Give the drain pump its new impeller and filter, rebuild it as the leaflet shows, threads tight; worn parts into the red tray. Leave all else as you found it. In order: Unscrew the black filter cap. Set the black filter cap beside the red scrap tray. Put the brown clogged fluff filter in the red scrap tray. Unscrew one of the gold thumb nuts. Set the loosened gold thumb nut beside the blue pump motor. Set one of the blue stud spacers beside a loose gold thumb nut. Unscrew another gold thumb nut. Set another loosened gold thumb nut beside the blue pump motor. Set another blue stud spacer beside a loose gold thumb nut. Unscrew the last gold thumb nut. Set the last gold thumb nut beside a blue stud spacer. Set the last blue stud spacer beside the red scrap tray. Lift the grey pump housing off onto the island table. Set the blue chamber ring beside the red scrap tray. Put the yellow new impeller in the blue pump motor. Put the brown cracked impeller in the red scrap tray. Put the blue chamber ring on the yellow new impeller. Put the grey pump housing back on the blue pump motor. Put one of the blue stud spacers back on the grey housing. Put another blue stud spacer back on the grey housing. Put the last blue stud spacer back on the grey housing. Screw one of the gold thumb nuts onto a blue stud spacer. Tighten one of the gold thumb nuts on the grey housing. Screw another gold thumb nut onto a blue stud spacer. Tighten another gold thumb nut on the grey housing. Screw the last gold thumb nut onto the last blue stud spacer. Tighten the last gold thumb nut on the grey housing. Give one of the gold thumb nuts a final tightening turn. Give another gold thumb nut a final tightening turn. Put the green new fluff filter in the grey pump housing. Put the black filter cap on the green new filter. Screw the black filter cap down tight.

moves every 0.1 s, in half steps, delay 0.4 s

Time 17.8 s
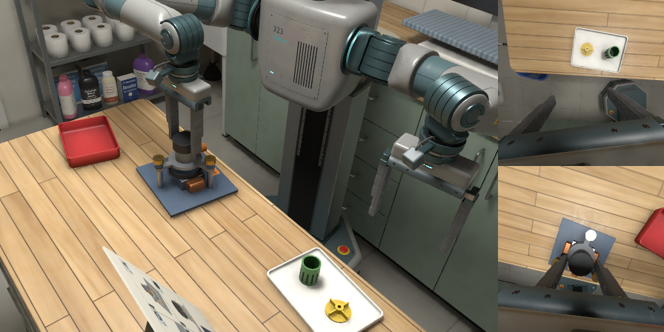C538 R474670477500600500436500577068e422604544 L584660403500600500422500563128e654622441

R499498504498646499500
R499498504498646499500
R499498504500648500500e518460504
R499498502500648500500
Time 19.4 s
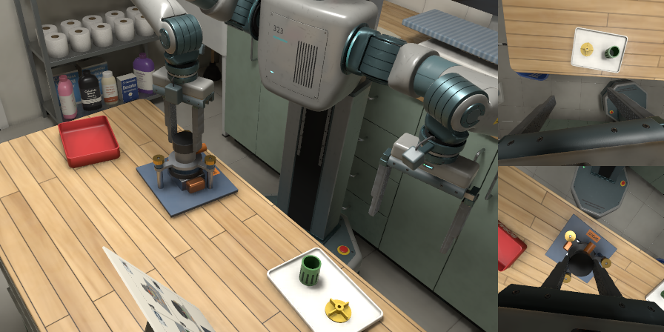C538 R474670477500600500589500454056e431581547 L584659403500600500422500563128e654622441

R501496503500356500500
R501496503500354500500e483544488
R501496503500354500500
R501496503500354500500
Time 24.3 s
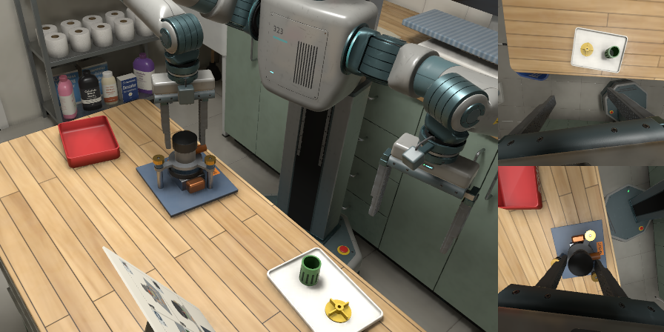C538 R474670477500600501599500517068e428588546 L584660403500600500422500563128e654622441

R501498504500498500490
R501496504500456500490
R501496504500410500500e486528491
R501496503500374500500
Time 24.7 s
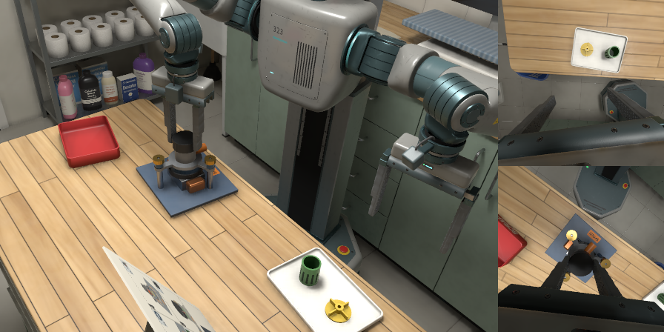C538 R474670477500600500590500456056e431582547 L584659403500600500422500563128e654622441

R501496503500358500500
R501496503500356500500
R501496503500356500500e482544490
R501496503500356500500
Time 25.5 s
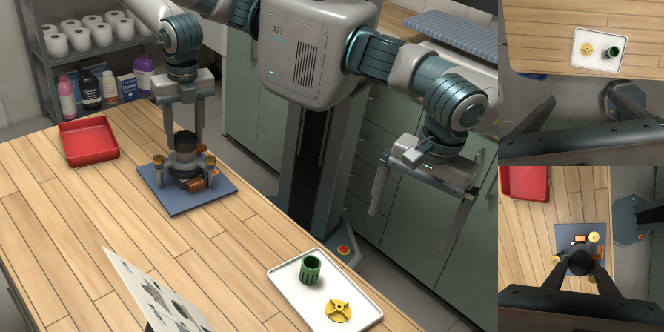C538 R474670477500600500587500549056e426591546 L584659403500600500422500563128e654622441

R501496503500356500500
R501496503500356500500
R501496503500354500500e495534490
R501496503500354500500
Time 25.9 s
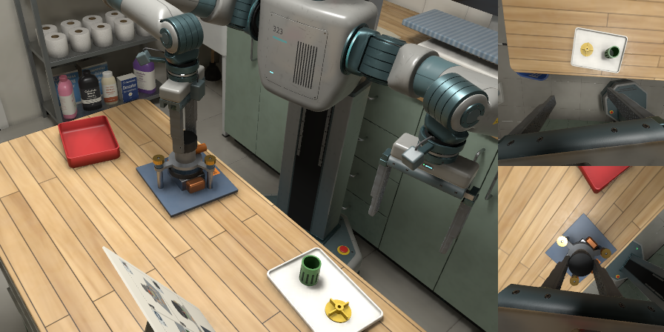C538 R474670477500600500523500597056e423598545 L584659403500600500422500563128e654622441

R501496503500354500500
R501496503500356500500
R501496503500356500500e496528492
R501492503500356500500
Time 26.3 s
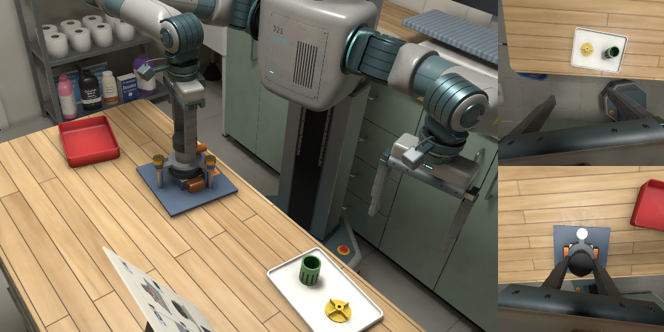C538 R474670477500600500445500584056e422603544 L584660403500600500422500563128e655622441

R501490503500362500500
R501490503500400500500
R501492503500444500500
hold
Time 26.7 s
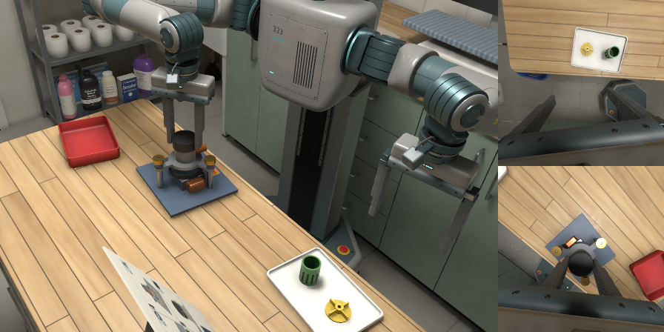C538 R474669477500600500401500517056e421609543 L584659403500600500422500563128e654622441

hold
hold
R499498504
R499490504
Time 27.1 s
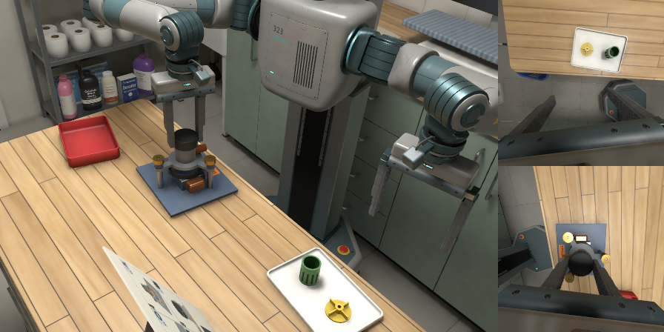C538 R474668477500600500410500456056e421611542 L584659403500600500422500563128e654622441

R499472504
R487458502500506500500
R466448499500518500500
R435460498500534500500
R405482494500548500500e478490535
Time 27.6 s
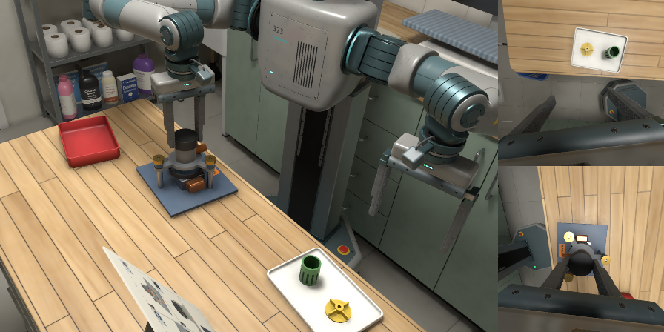C538 R474668477500600500411500454056e421611542 L584660403500600500422500563128e654622441

R381508490500558500500
R369526488499562502500
R368536490499564502500
R370542491499564502500
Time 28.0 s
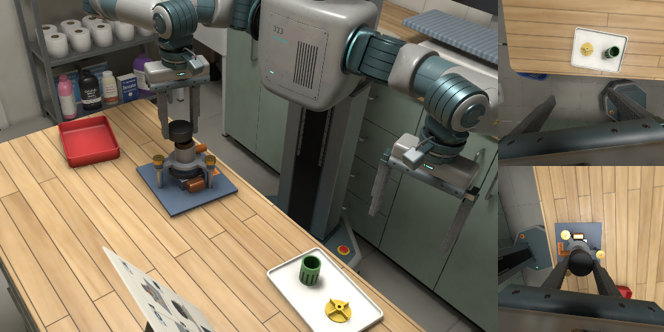C538 R470661476500600500408500461056e420608544 L584660403500600500422500563128e654622441

R372546491499566502500
R375550490497564501500
R375556490499564502500
R379562491499564502500
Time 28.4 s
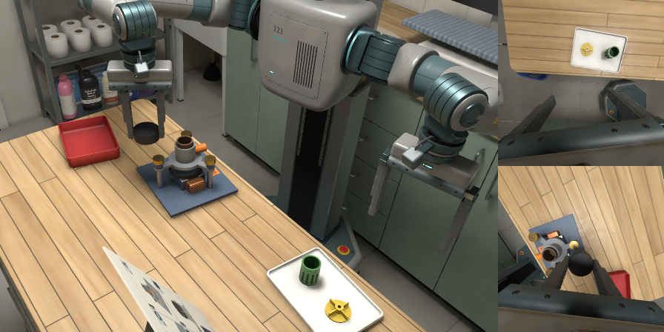C538 R450664474501600501400501494056e415610550 L584659403500600500422500563128e654622441

R383568491499564502500
R389576491499564502500
R401578493497560501500
R422578495497552501500
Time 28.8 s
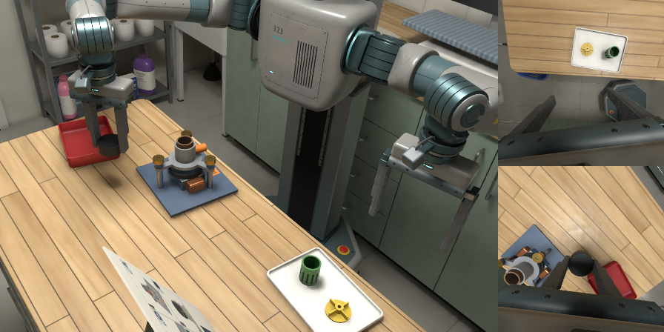C538 R430672472501600500405500530056e411615554 L584659403500600500422500563128e655622441

R446568497499542504500
R469554498499530502500
R485540499499518502500
R493530502
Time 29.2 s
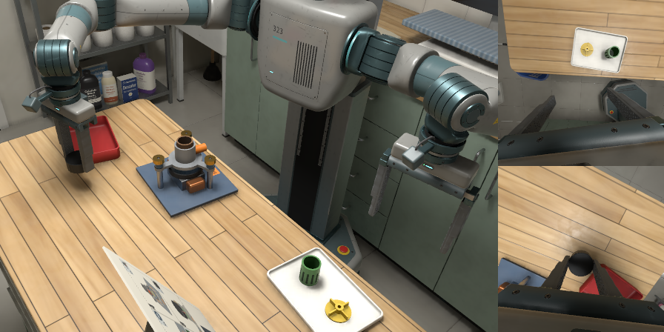C538 R411684470501600501421500562056e410622555 L584659403500600500422500563128e655622441

R497520503498504499500
R499510504500502500500e503502497
R501504503500502500500
R501500503
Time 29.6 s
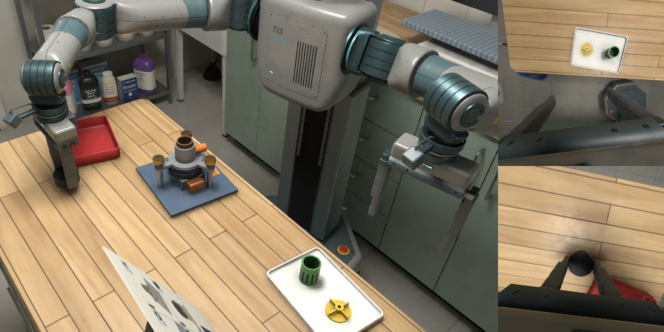C538 R404695469500600501436500576056e410627554 L584659403500600500422500563128e655622441

hold
hold
R499500502500500500516
hold
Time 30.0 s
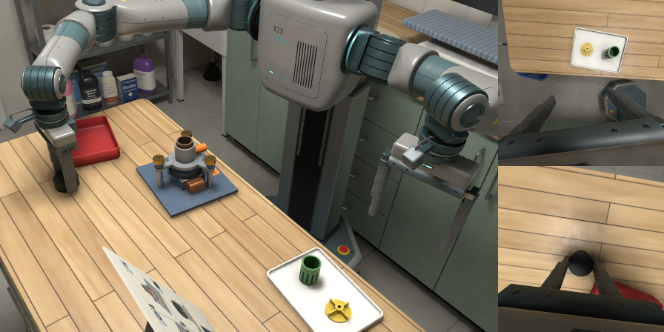C538 R403697469500600500437500578056e410628554 L584659403500600500422500563128e655622441

hold
hold
R501488503
R501472503
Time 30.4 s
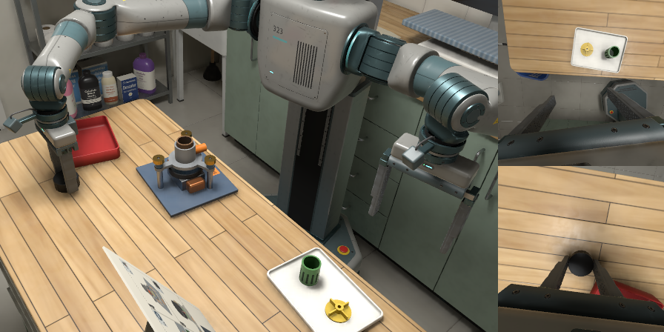C538 R403697469500600500437500578071e410628554 L584659403500600500422500563128e655622441

R501452503
R501434503500504500500
R517420506500518500500
R546408509500538500500
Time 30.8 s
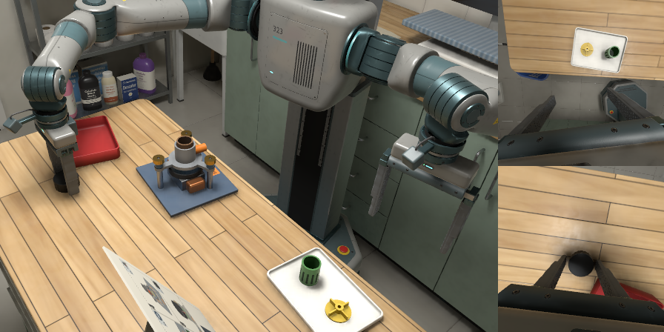C538 R403697469500600500437499578072e410628554 L584659403500600500422500563128e655622441

R578404511500558500480
R607412514500570500500
R627426517500576500500
R639438519498576499500e515450494
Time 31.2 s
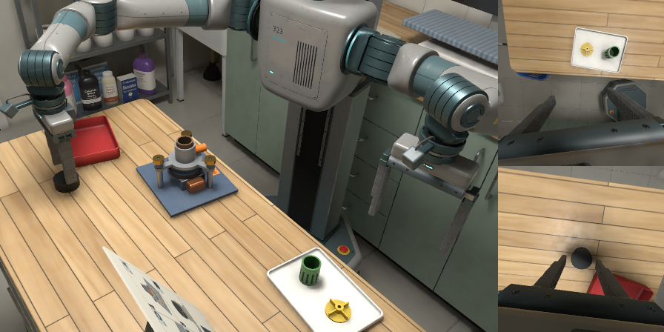C538 R405687469500600500441500581072e410623554 L584659403500600500422500563128e655622441

R645448521499576497500e519452487
R647456521501576498500e525450481
R649462520501578498500
R652468519501578498500
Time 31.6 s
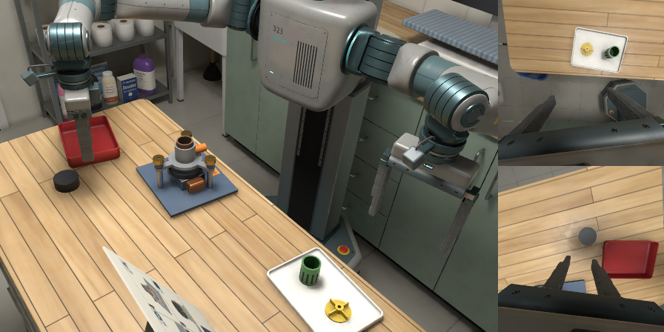C538 R422673471499600500476500597052e411615555 L584659403500600500422500563128e655622441

R649474520499576497500
R641480519499572497500
R623490518499562497500
R597500513501548496500
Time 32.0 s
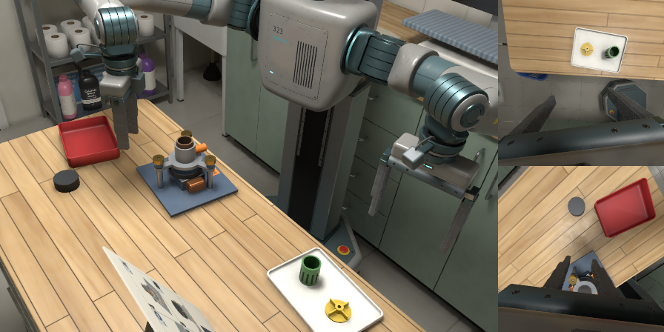C538 R445666474499600500519500598052e415606553 L584659403500600500422500563128e654622441

R564510511501532496500
R534514507
R515514505
hold
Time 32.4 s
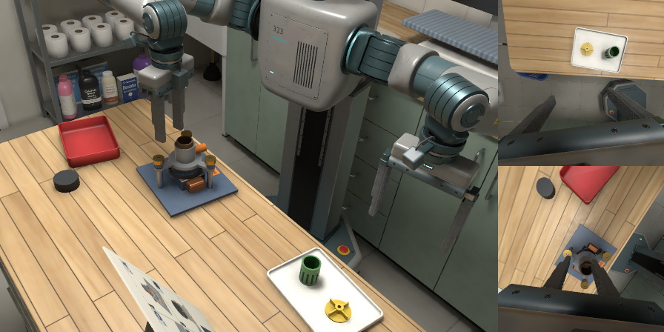C538 R468663476499600500555501583052e421599548 L584659403500600500422500563128e654622441

hold
hold
hold
hold
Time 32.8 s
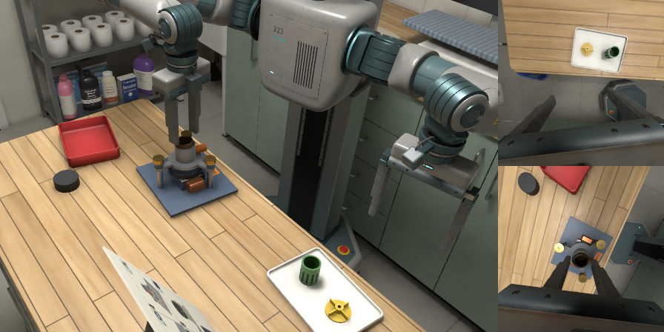C538 R474665477500600500564500577052e423598545 L584660403500600500422500563128e654622441

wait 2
R499508502
R499516502
R499520502499500502500
R501516503
R501510503
R501504504500500500460
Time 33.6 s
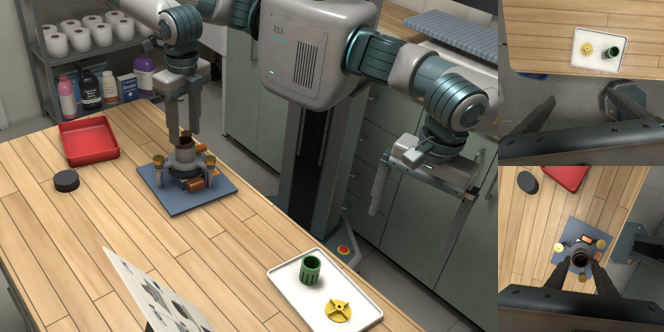C538 R474665477500600500564499577052e423599545 L584659403500600500422500563128e654622441

R499500504500500500460
R499498504500500500462
hold
R499496502
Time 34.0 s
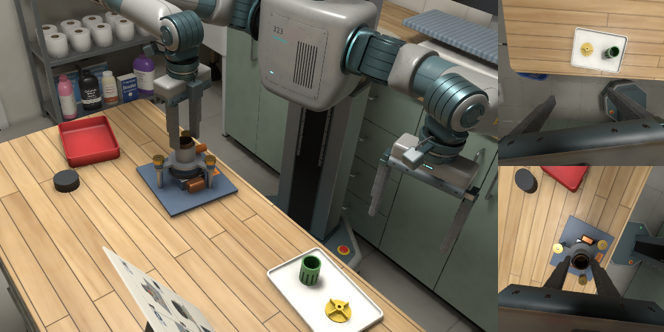C538 R474668477500600500564500577052e423600544 L584660403500600500422500563128e654622441

R499484502
R501470503
R501450504
R501436504e510466508
R499424504e515458507
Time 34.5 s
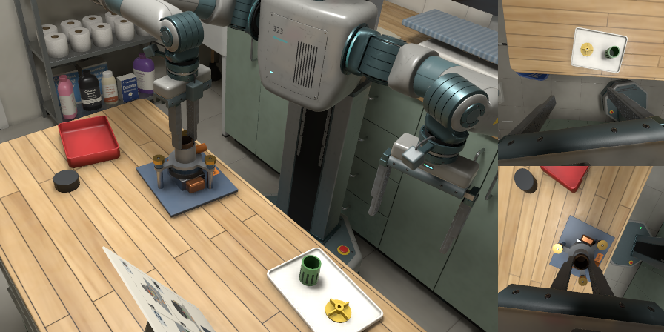C538 R474669477500600501564500577037e423600544 L584659403500600500422500563128e654622441

R494420504500504500500
R473432518500516500500
R444452536500530500500
R412480557500546500500
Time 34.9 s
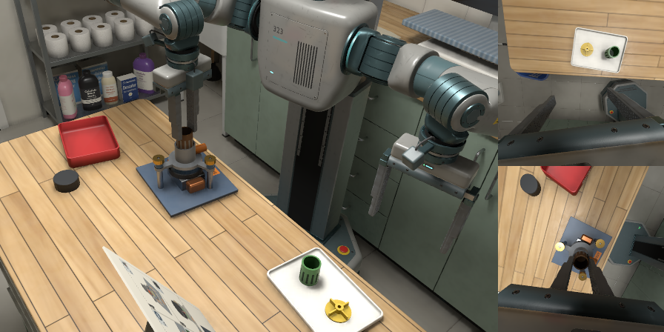C538 R474661477500600500564500577037e424597545 L584659403500600500422500563128e654622441

R389500568500558500500
R378516575500564500500e441510601
R375522577500566500500
R375526577500566500500
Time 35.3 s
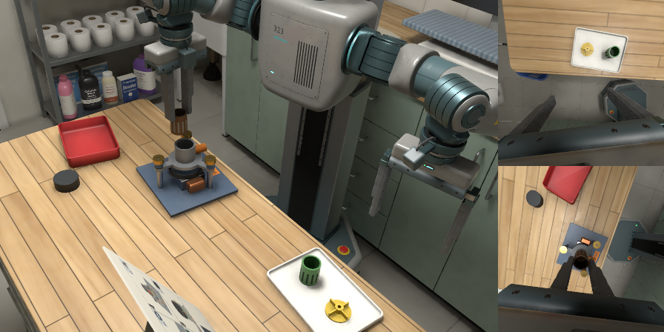C538 R469651479500600500571500570037e424591549 L584660403500600500422499563128e654622441

R378528575500566500500
R378532575500566500500
R378536575502568501500e464526596
R378538575501568503500
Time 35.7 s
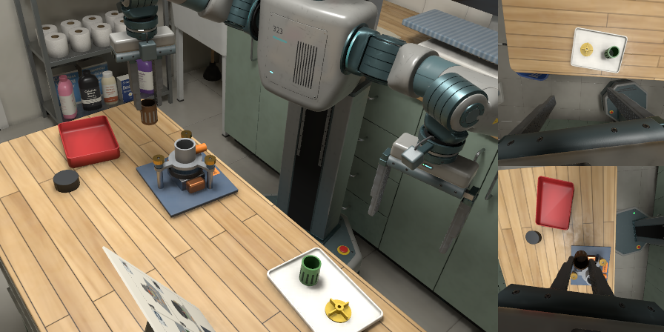C538 R449653491500600500591500541037e414592565 L584659403500600500422500563128e654622441

R378542575501566503500
R383548573499566502500
R388554570499564502500
R407552558500556500500
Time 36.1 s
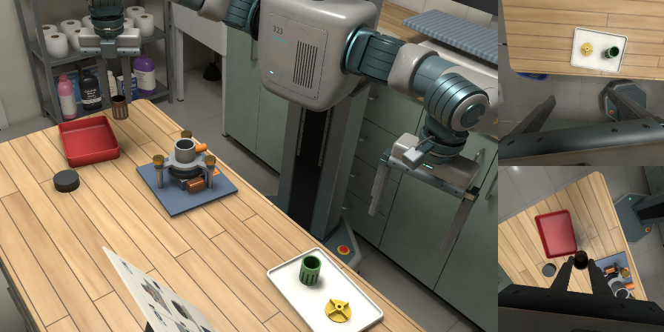C538 R429659503501600500600499504037e406597583 L584659403500600500422500563128e654622441

R428548546500544500500
R454538529499528502500
R473530518501516503500
R486522510501508503500e499504504
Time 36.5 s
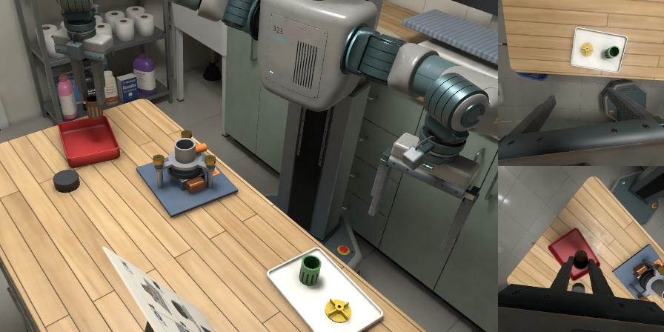C538 R410667514500600500594500467037e402602597 L584659403500600500422500563128e654622441

R494514506
R499508504
hold
R501500503498500499500
